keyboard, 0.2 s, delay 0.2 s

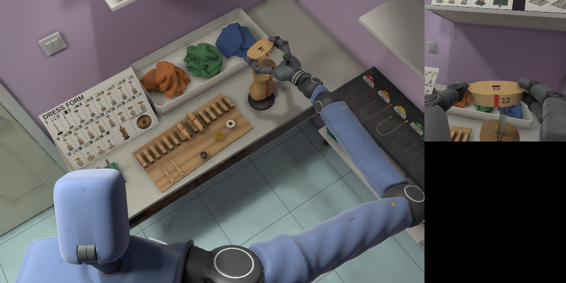R 124 1292 1042, -63 13 77, 77 -4 64, 103, tips 0 -66 177, 15 56 179, -15 62 178. Base. Camera 1668, -5 89 45, 100 5 0

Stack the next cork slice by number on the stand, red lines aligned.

> d3 f6 w1 e1 j1 x15
